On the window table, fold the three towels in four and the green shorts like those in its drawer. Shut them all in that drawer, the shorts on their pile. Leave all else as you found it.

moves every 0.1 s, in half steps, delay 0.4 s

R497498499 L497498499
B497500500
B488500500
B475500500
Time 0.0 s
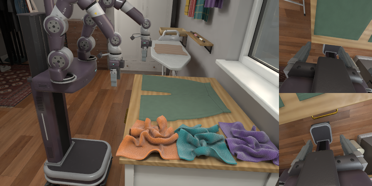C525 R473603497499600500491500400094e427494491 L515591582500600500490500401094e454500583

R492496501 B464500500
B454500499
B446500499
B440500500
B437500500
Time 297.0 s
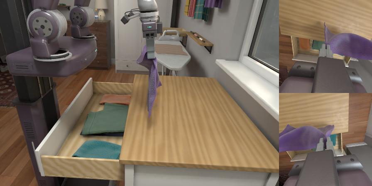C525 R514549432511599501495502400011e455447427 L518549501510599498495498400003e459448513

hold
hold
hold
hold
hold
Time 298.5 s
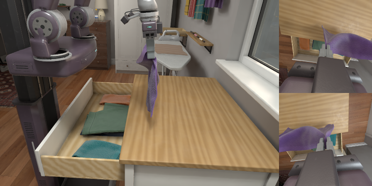C525 R514549432511599501495502400011e455447427 L518549501510599498495498400003e459448513

hold
hold
hold
hold
hold
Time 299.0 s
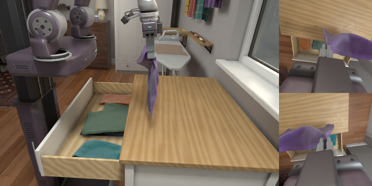C525 R514549432511599501495502400011e455447427 L518549501510599498495498400003e459448513

hold
hold
hold
hold
hold
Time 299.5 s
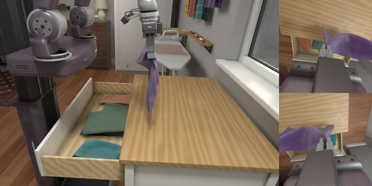C525 R514549432511599501495502400011e455447427 L518549501510599498495498400003e459448513

hold
hold
R497510497 L498510505
R498522494 L499522509
R499532494 L500532511
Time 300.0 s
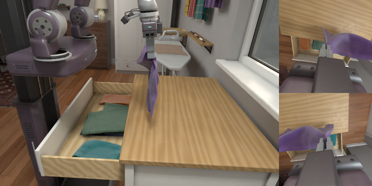C525 R514549432511599501495502400011e455447427 L518549501510599498495498400003e459448513

R499536494 L502536510
R506538493 L507536510501500497500
R513536494 L514534507
R524532496499500498500 L524534505
R533530495498500496500 L532532504501500497500
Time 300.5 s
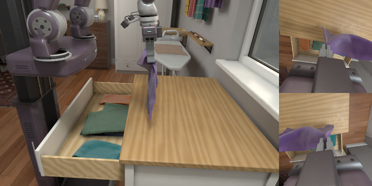C525 R514553431510599501495502400011e457449427 L518553503510599498495498400003e462449513

R535530496 L536530502500500496500
R534528498501502497500 L535528500
R534524498500502496500 L532524499
R535522496 L534522498500500496500
R535522496 L537522499
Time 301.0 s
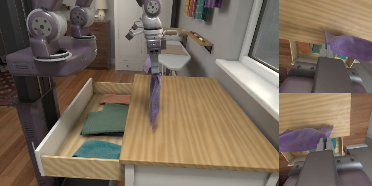C525 R520563429511599501496501400011e467454426 L524563505511599499495499400003e471455513

R536522498501500497500 L537522499
R539522499500500496500 L537522499499500498500
R539522499 L537522499498500496500
R536522498 L537522499500500496500
R534522498500500496500 L537522499
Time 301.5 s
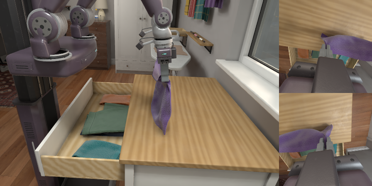C525 R530571428513599501495501400011e477461426 L534571504513599498495499400003e481462512

R534524498 L534524498500500496500
R533526497500502496500 L532526499
R532526497 L532528499500500496500
R532526499500500496500 L532528499
R532528499499500494500 L530528498500500496500
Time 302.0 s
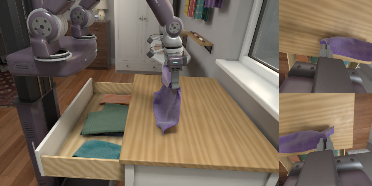C525 R541578428515599501495501400011e485469426 L545578504515599498495499400003e489470512

R532528497 L530528498
R530530498500500496500 L530530498500500496500
R530530498500500496500 L530530500499500494500
R528530499499500494500 L530530500499500494500
R528530499 L528530499499500494500
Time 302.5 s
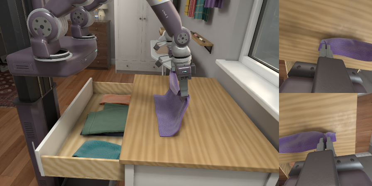C525 R551586427518598501495502400011e492479426 L555586503518598498494499400003e496479511

R526528500500500496500 L523528499
R522524499500500496500 L519526498498500496500
R515518500500500496500 L513520499498500496500
R508512499500500496500 L508512499
hold
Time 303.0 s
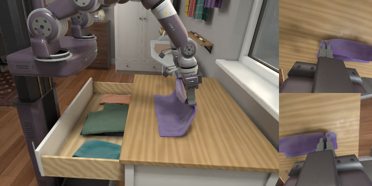C525 R559595427521598500495502400011e497489426 L564595503522598498494499400003e501490511

L498500501
hold
R498498501
hold
hold
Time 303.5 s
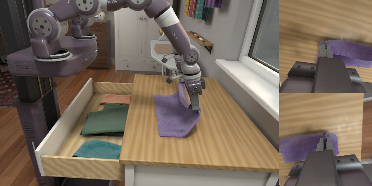C525 R563600426524597501495502400011e499495425 L568600503524597497494498400003e503496511

R489498500499500498500 L489498500501498497500
R481498502500500496500 L478498501500498496500
R475498502500500496500 L468498503499498494500
R470498502499500494500 L465496504499498494500
R470500500499498494500 L463500505499498494500
R470502500499498494500 L463502505499498494500
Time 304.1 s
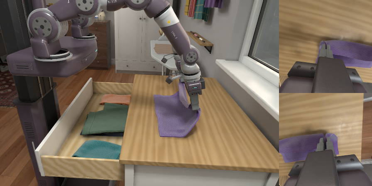C525 R563600426525597500495502400011e499494425 L567600503524597497494498400003e503495511

R472502501499500494500 L464502502498498494500
R472502501501500493500 L466502502498500494500
R472506501501498493500 L467506503499498494500
R472510501499498494500 L467510503499498492500
R472514501499498492500 L467514503499498492500
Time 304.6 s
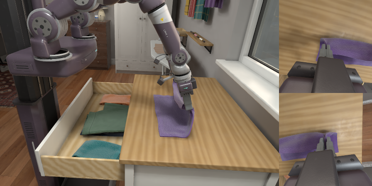C525 R556600427530595501496502400011e496489426 L558600504530595497496498400003e500489511

R474518500499498492500 L467518505499498492500
R475520502501500491500 L469520504499498492500
R475522502501500493500 L470522502499498494500
R477522501499498494500 L470522502499498494500
R476522499499498494500 L471522504499498492500
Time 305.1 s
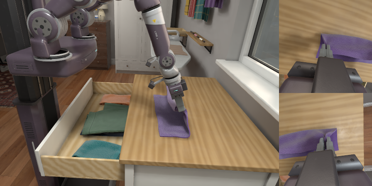C525 R549603427537593501498502400011e495488426 L550603505537593496497497400003e498487511

R476522499501498493500 L473522503497498493500
R478522501501498491500 L473522503498498494500
R479524502499500494500 L473524503499500494500
R479526502499500494500 L475524502499500494500
R480526500 L477526501499498494500
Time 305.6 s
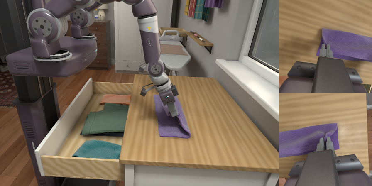C525 R542610428543590501500502400011e495491426 L542609506543590495498496400003e498490511

R480524500500500496500 L477526501
R483524501500500496490 L479522502499500498500
R486522502 L484520503499500498500
R489516500 L487516501
R494510501 L492510501
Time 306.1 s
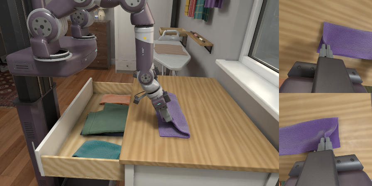C525 R537617428548588502501502400006e496497427 L535617507548587495499495400003e499497511

R496504500 L494504501
hold
hold
hold
R499498494500500500513 L499498507499500498513
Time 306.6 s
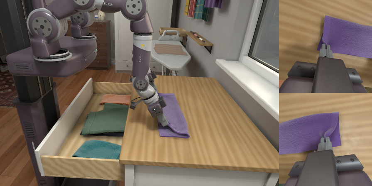C525 R534622428550587502501502400005e497503427 L532622507549587494499494400003e500503511

R498498486500500500531 L499498513499500498529
R498498479 L496500517
R500498474499500498510 L496498521500500500508
R499496468 L498496525
R498496466500500500504 L498494527
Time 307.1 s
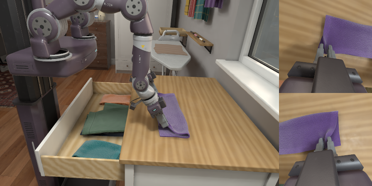C525 R534622427550587502501502400031e497503426 L532622508550586494499494400029e500503512

R498492464 L498490525
R498486466 L497484523
R494476472 L494474518
R491466480500500500505 L491468515
R489460489 L489464511
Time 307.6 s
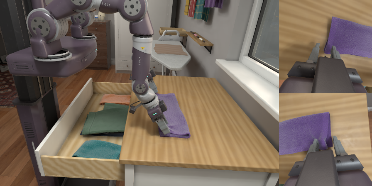C525 R534622419550587502501502400050e497503420 L532622514550586494499494400040e500503518

R488462498 L489464505
R494476501 L494478502
L498492501
hold
hold
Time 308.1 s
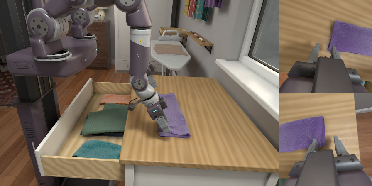C525 R532614413550587502501502400055e494496414 L530614518550586494499494400040e498496522

hold
hold
R498494512499506503503 L497496503503500501500
R502490525500512504508 L498492505504500500503
R505486541505516507500 L497488508505498502500
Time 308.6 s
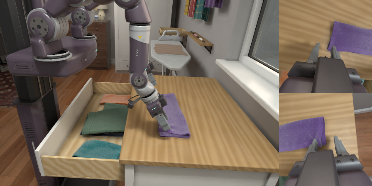C525 R532612414550587502501502400055e493493414 L530612519550586494499494400040e497493523

R508482553510518509505 L496486511506498504500
R507482558513518510500 L498482512505498502500
R510484559514516512505 L498480512503498503500
R512492563511508515500 L497480512503498503500
R513502566506498519503 L497480512503500503503
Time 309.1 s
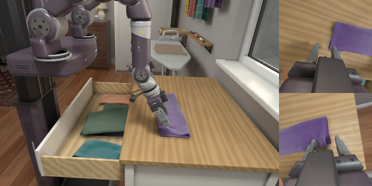C525 R533610420546589499491504400068e493491420 L529610520549587497500497400043e496491522

R512510564501490522500 L498480512503500503500
R513514562499488522503 L498480512503498503500
R514516559498486520500 L496482511503498503500
R514514559496486521503 L496482511502500504500
R513514560496486521500 L498480510502500504500
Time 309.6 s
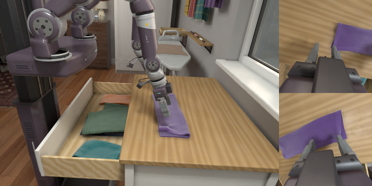C525 R537609437533594503482510402076e493489431 L529605523546589501500501400046e494486523

R513516560496488521504 L496480511502500504503
R513522555495488519500 L496480511502500504500
R512532549494488518500 L496482511
R508542534497492512500 L498482510502500504500
R503546516 L499484507
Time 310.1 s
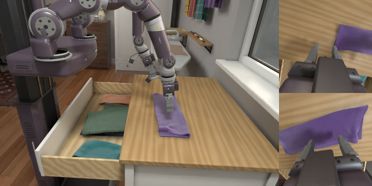C525 R541614453512599503493504400086e497496441 L529601526544590503501503400046e491481524

R500540504 L498488505501498502500
R497528499502500499500 L497490503
R497512497
hold
hold
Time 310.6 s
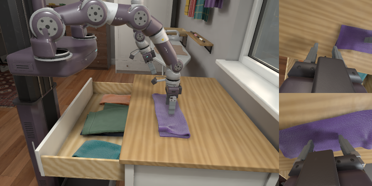C525 R544624463500600499500499400086e500513449 L528596529541591504501504400049e489476525

hold
R499500498
L498498496
hold
L498498496
hold
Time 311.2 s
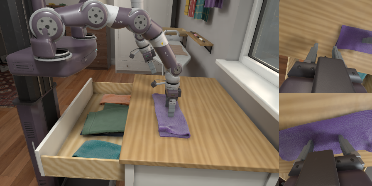C525 R544627463500600500500500400086e500517449 L528596530541591504502504400049e488475526

hold
R499504498 L497498499
R499508498
R498506496
hold
hold
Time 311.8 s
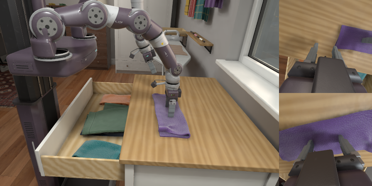C525 R544627463500600500500500400086e500517449 L528596529541591504502504400049e488475525

R499504498500500500490
hold
hold
R497504497
R497504497500500500490
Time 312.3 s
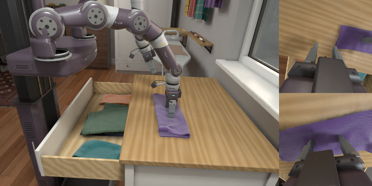C525 R544628463500600500500500400086e500518448 L528596529541591504502504400049e488475525

R497504497500500500490
R497504499500500500490
R497504499500500500490
hold
R496504500500500500490
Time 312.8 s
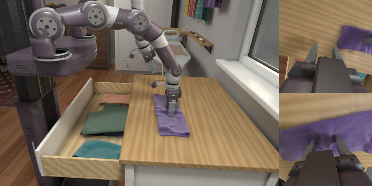C525 R544628463500600500500500400067e500518448 L528596529541591504502504400049e488475525

R496504500500500500490
hold
hold
R497504497501500502491
hold
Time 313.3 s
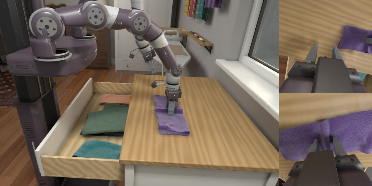C525 R544628463500600500500500400048e500518449 L528596529541591504502504400049e488475525

hold
hold
R497504497500500500490
R497504499500500500490
hold
